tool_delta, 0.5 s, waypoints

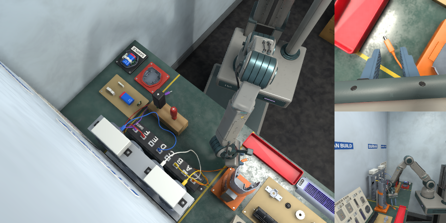R 255 1307 249, 49 87 -6, -11 -1 -99, 32. Camera 1351, -5 94 34, 100 5 0

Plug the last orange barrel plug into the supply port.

R501499509494509508500
